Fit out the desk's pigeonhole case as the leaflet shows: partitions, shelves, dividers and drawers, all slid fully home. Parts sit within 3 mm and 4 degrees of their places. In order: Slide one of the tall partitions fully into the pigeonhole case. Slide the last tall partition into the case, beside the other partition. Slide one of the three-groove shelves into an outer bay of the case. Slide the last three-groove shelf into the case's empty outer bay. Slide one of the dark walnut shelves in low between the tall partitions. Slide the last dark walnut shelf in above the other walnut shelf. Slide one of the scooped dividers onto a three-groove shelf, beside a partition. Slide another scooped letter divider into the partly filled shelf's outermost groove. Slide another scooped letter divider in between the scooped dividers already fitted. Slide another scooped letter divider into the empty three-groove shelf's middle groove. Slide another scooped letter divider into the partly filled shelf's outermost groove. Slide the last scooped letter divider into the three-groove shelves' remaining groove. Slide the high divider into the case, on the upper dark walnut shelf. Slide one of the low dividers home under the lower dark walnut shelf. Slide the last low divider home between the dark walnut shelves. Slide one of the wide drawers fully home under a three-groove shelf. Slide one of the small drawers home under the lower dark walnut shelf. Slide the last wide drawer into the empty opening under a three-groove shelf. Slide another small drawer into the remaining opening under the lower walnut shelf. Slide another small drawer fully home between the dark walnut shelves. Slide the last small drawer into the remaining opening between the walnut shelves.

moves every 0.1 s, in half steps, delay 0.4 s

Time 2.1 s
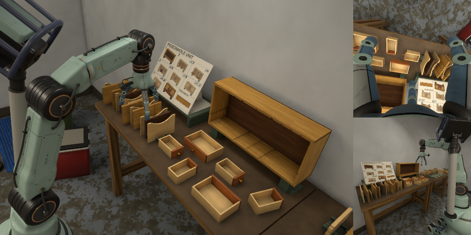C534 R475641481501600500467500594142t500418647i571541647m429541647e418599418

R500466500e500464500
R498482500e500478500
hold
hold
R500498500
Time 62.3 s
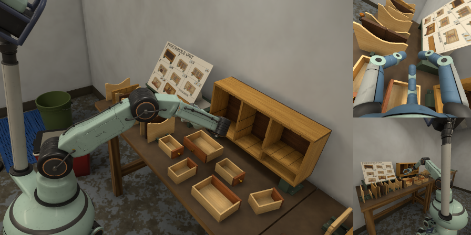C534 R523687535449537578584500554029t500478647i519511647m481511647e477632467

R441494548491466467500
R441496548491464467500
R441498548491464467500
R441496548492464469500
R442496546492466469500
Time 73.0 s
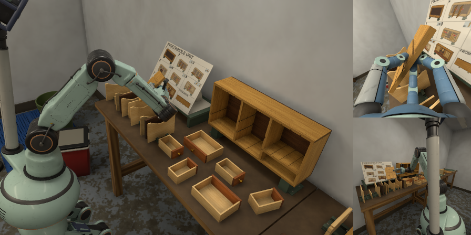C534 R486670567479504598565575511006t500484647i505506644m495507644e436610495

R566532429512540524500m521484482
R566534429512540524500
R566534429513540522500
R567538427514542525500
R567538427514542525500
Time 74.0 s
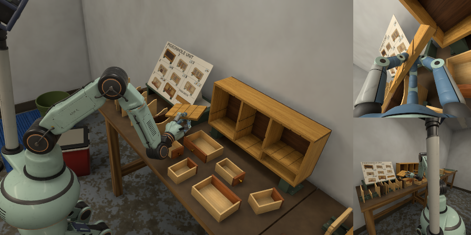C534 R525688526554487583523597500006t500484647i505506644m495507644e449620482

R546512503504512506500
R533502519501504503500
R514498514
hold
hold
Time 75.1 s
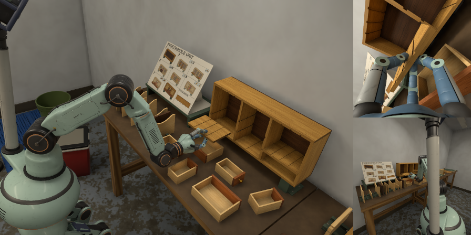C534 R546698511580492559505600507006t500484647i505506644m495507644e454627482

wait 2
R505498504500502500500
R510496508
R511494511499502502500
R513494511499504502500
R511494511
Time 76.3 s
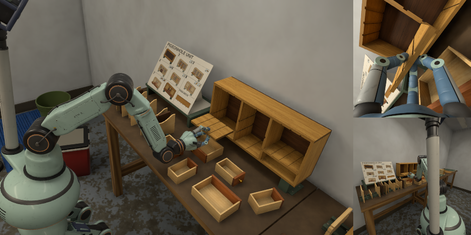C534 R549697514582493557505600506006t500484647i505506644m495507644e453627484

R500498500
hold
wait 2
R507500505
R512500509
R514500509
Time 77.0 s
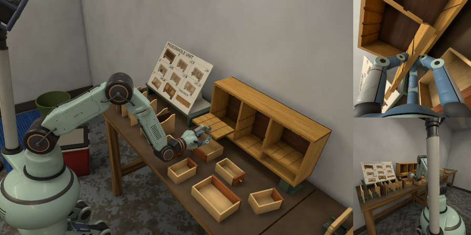C534 R550697515583493556505600505006t500484647i505506644m495507644e453627485

R514498509
hold
hold
hold
R517500513
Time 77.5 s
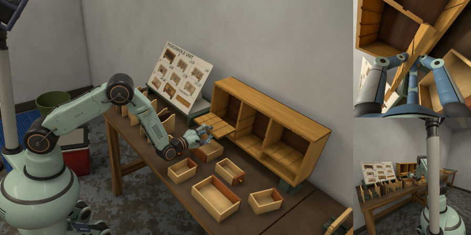C534 R553697516583493556505600505006t500484647i505506644m495507644e454628486

R535500526
R544500532
R545500532
R545498534
R547500535
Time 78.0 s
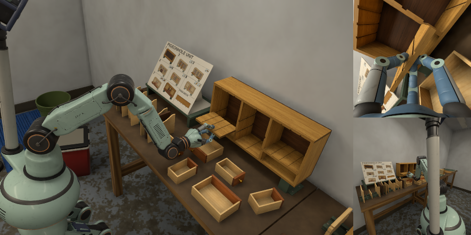C534 R556697519583493556505600505006t500484647i505506644m495507644e454629487

R545500532
R540500530
R530500522
R520498514
R515498510
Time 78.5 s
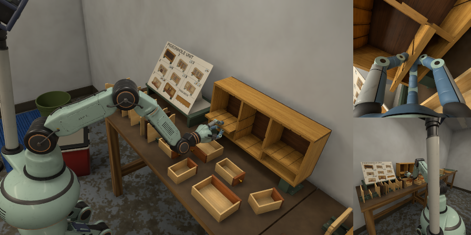C534 R569697528582493556505600505006t500484647i505506644m495507644e458636491

R512500509
R506500507
hold
hold
hold
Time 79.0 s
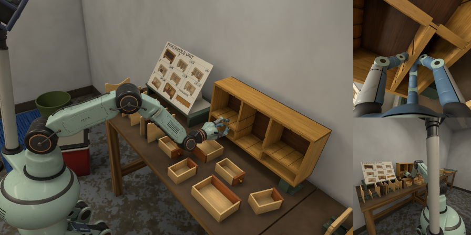C534 R576697533583493556505600505006t500484647i505506644m495507644e460642493

R502500501t500518491i484488488m516488488
Rt500506497i494496496m506496496
Rt500499500i501500500m499500500
Rt500497500i503501500m497501500
Rt500495500i504502500m496502500
Rt500491500i510504501m488505501
Rt500494500i513505502m486505502
R498500499t500498500i510503502m489503502
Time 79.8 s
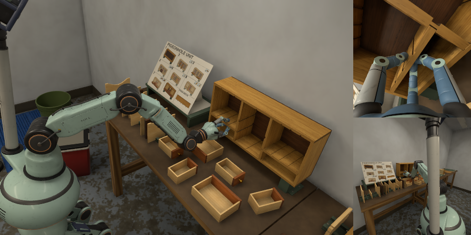C534 R576697533583493556505600506009t500483647i507507645m494508645e460643493

Rm495501501
hold
R497500497
R479500483
R456500470498498499500t500502500i499499500m501499500
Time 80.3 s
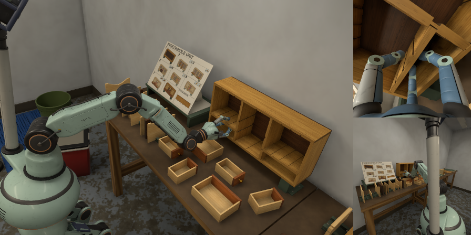C534 R576697533583493556505600506031t500475647i519512646m480512646e460643493

R436494467492494493500
R428486477488488487500
R438478504483478478500
R454474532479472471500
R460476543478468468500
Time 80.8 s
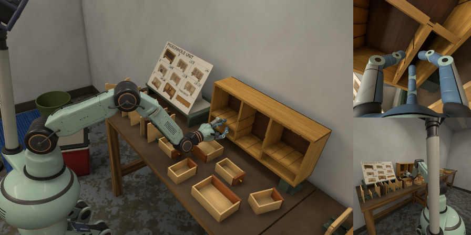C534 R569697529582493557506600504030t500477647i520512646m480512647e459639492

R459476544479468466500
R456476543479468464500
R456478543481468465500
R456482541481466465500
R455482540482466463500
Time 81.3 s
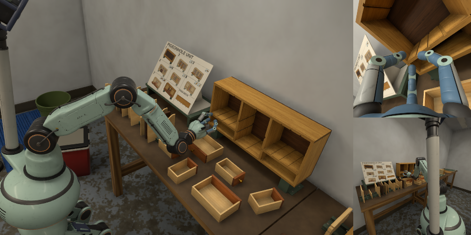C534 R554690534565487575530595490029t500478647i519511646m481511647e456633488

R455484539484468464500
R455486539484468464500
R455488539484468464500
R455490539485468462500
R456492537486468463500
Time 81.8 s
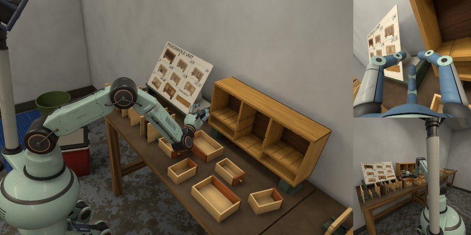C534 R541685546535485593563577489029t500478647i519511646m481511647e456633488

R455492534486468465500
R455494534486468463500
R454496536488468463500
R452498535488470465500
R451498533486468463500
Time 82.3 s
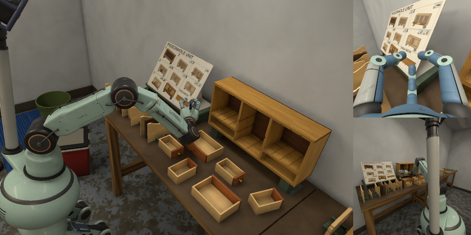C534 R527682557502493600587549502029t500478647i519511646m481511647e457634490

R449498532486468463500
R449500532488468465500
R449498532488466465500
R449498532488466465500
R447500531488466463500
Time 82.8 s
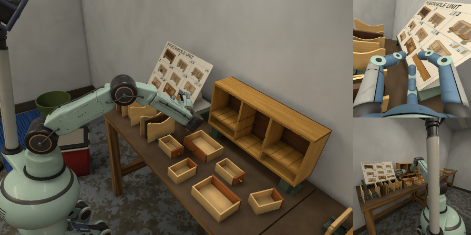C534 R513682566473511596595518525029t500478647i519511646m481511647e455634494

R447500531488466463500
R450498530488468465500
R450500530489466466500
R451498533489466466500
R451500533489466466500
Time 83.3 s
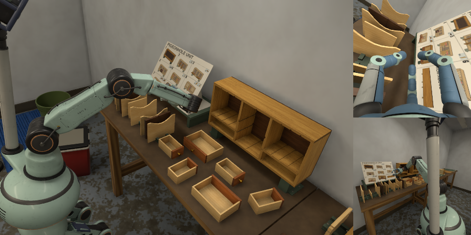C534 R498683575452534581584491554029t500478647i519511646m481511647e451630501

R451500533490466464500
R453500533490466464500
R455500534489466466500
R455502534489466466500
R456502532489466466500
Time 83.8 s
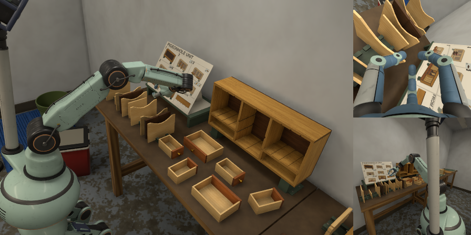C534 R484684583445559559556474579029t500478647i519511646m481511647e443625509

R456502532489464466500
R455504534489464466500
R455506534489464466500
R456508532489464466500
R454506530491464467500
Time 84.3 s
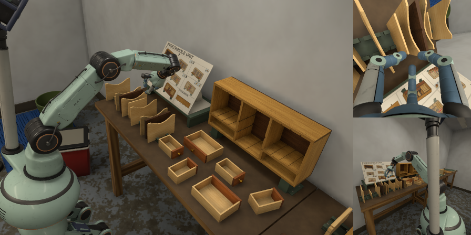C534 R472685591453581535518470594029t500478647i519511646m481511647e434619518

R454506530491464469500
R454508530491462469500
R456506530491462469500
R459504529491464469500
R465502523494470476500
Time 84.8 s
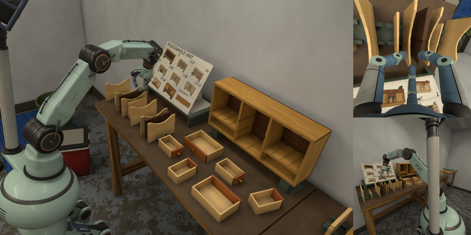C534 R461687600473595513476480595029t500478647i519511646m481511647e422615525

R475500516496480483500
R488500508497490490500
R497500503
hold
hold
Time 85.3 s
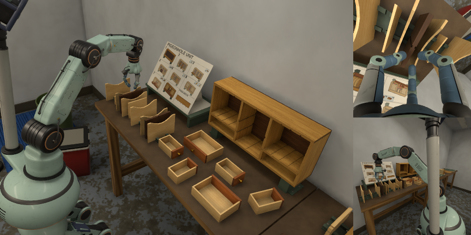C534 R451688607497600501444498583029t500478647i519511646m481511647e411613531

R501524498500498500500
R503546497501498498500
R503548497
R503542499
R500538500
R500532500
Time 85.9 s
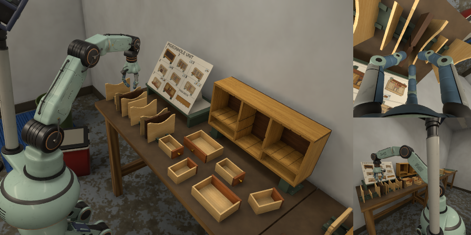C534 R450690607500600500441500581029t500478647i519511646m481511647e409613532

R500518500
hold
hold
hold
Rt500506499i496498500m504497500
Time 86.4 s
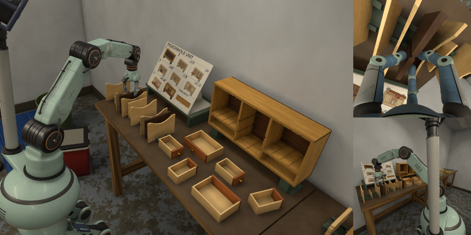C534 R450701607501600500441500581029t500478647i519511646m481511647e410615533

hold
Rt500505500i496498500m504497500
Rt500504500i496498500m505498500
Rt500499500i496497500m501500500
Ri496497500
Rt500501500i500499500m501499500
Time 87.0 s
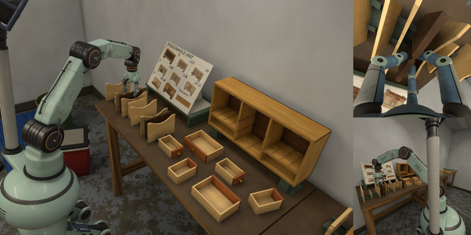C534 R450702607501600500441500581022t500482646i517510646m483510647e410615533

Rt500510496i492495495m511493495
Rt500517493i485491490m518489490
Rt500514493i486491491m514491491
R500498500t500515492i488489491m510490492
R500488500t500516492i492489494m507490494
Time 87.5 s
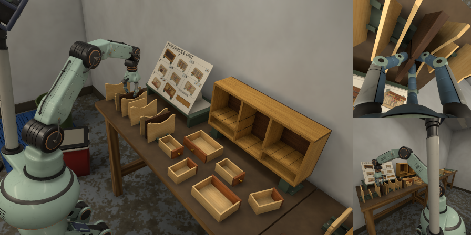C534 R450702607501600500441500581018t500482647i513508647m485509647e410615533

R500474500m506490495
R498458499i493489494m506489495
R496442499
R491418495t500518490i491487491m508487492
R487398489t500520489i489485490m510486491
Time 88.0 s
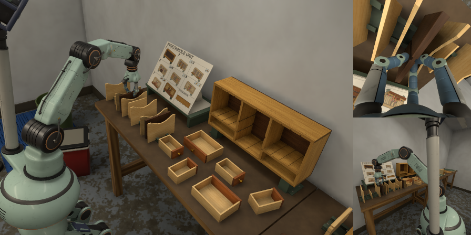C534 R450701607501600500441500581007t500485646i507507644m494507644e410615533

R488388487502502505500t500522487i487484488m512484489
R494396489505506510500i488484489
R513438494511514521500t500521488m511484490
R530484499518522532500i483488486m517488486
R543504499520526538500
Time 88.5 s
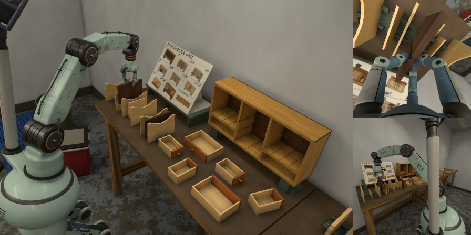C534 R448682606501600500441500581007t500484647i507507644m494506644e408610529

R546504496521526536500
R550502493522526536500
R551500490522526536500t500520489m515486487
R554500482522526538500
R555500478522526536500
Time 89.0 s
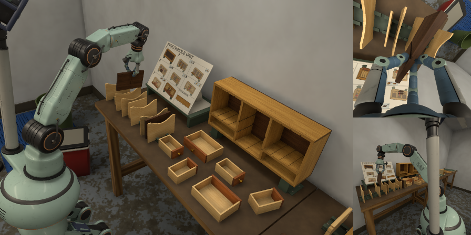C534 R452668605480597514456478587006t500485646i506507643m495507643e414610525

R553502473521524536500
R553502467520524538500
R556502461519526539500
R555504457517526539500i484487487m516487487
R552506454517524541500
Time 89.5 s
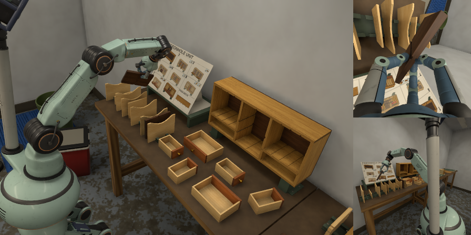C534 R466668602456580541491450586006t500485646i506507643m495507643e427615520

R551506451517522541500
R552508447515524540500
R551508445515524540500
R548510441514524542500
R548512441512522541500
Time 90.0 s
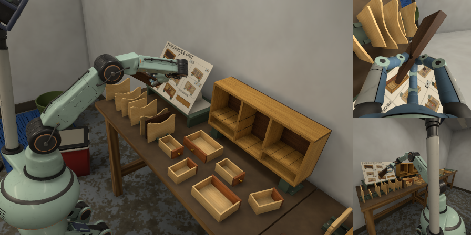C534 R480668591444551565531440574006t500485646i506507643m495507643e439621511

R547510439512522541500
R548512437511524543500
R548512435511524543500
R546512436510522542500
R546512436509522544500
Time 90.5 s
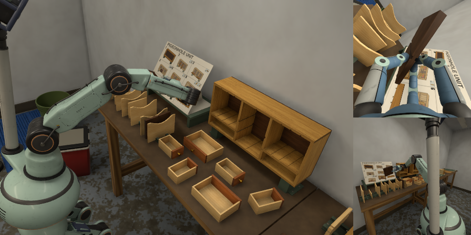C534 R494670576447519582568451555006t500485646i506507643m495507643e449627502

R547512434509522544500
R545512434508522541500
R545512434507522543500
R544512435507520543500
R545514434509520544500
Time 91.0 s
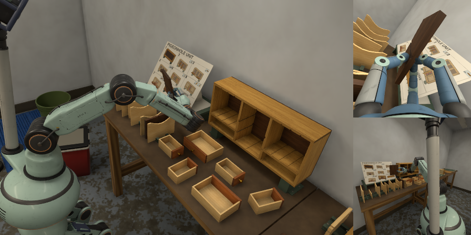C534 R508672558465492593592480533006t500485646i506507643m495507643e455633492

R545514434509522544500
R545512434507524543500
R544512435508522541500
R547514434510522542500
R547518434509522544500
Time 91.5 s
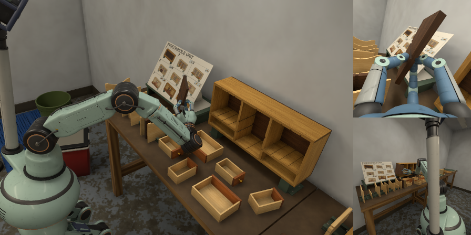C534 R521675540491476597597519514006t500485646i506507643m495507643e459636483

R545518434509524544500
R543520433510524542500
R543522433510524540500
R543522433512524541500
R542524435514524542500
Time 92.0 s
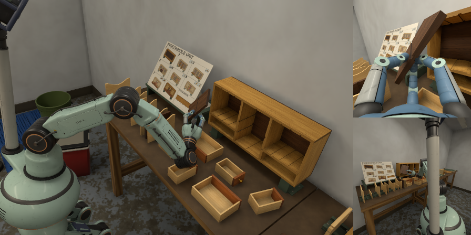C534 R535679521523472593582557497006t500485646i506507643m495507643e459636475

R540526434515524540500
R538530433515526540500
R537532433515526538500
R534532434518524537500
R536532441519524535500
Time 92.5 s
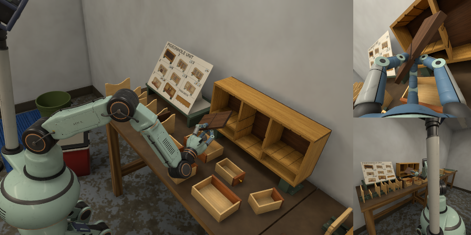C534 R548685502553477582552585490006t500485646i506507643m495507643e459635468

R538526457515522529500
R540516490508514518500
R539506515
R524500516
R506498507500500500500
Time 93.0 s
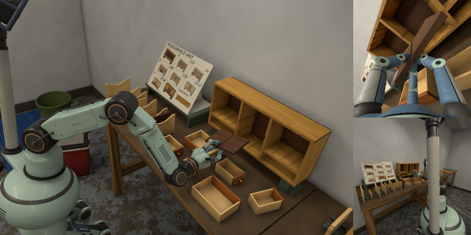C534 R559694483576489564516599498006t500485646i506507643m495507643e458635464

hold
hold
R505498504501502498500
R510498506501504498500
R512500509501506498500
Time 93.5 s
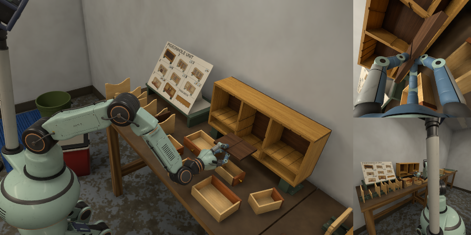C534 R567697483581493559508600501006t500485646i506507643m495507643e459637465

R512500509503506499500
R512500507502504501500
R510500506502504501500
R507500505
R505500504
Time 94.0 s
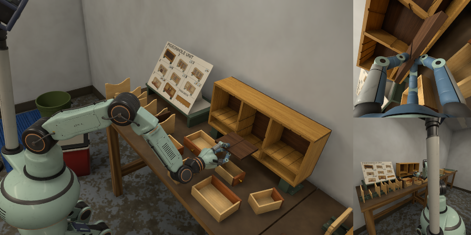C534 R568697485582492557508600501006t500485646i506507643m495507643e460638467

R504498501500502500500
hold
hold
hold
R499502502
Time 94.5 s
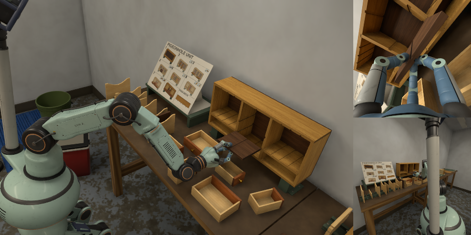C534 R571697486584492554508600502006t500485646i506507643m495507643e460639468

R501502503
R506502507
R510500508
R512498509
R514498509
R514500509
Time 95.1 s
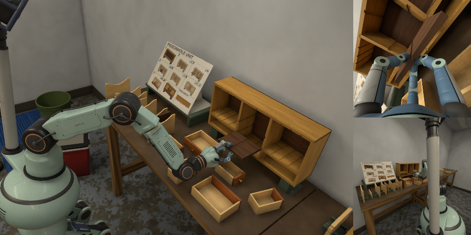C534 R571697486584492554508600502006t500485646i506507643m495507643e460639469

hold
hold
R502500501
R491500495
R481500488
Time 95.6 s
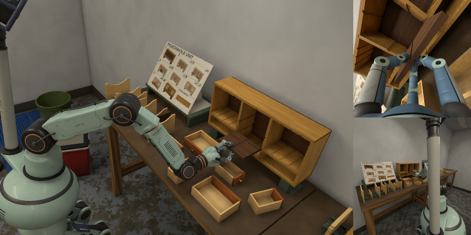C534 R572697487584492554508600502006t500485646i505507643m495507643e461640469

R477496483
R485498488
hold
hold
hold
R502498501501500498500
